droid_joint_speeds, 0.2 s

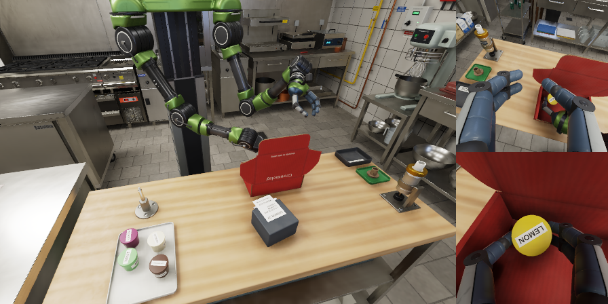R joints -42 27 62 27 -29 85, 647 246 39, 79 14 -60, 18 -98 0, 45, tips 0 -32 146, 12 30 146, -12 31 146. L joints 32 17 124 64 -103 75, 597 362 308, 82 0 -58, 0 -100 0, 30, tips 0 24 146, 12 -23 146, -12 -23 146. Torso joints 640. Base. Camera 1188 -241 672, -75 31 -58, 39 92 -1

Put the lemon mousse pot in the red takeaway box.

[0.00, 0.00, 0.01, 0.00, 0.00, 0.00, 0.62, 0.000, -0.021, 0.001, 0.000, 0.016, -0.001, 0.000, 0.019, -0.002, 0.00, 0.00, 0.00, 0.00, 0.00, 0.00, 0.76, 0.000, 0.000, 0.000, 0.000, 0.000, 0.000, 0.000, 0.000, 0.000, 0.000, 0.000, 0.000, 0.00]
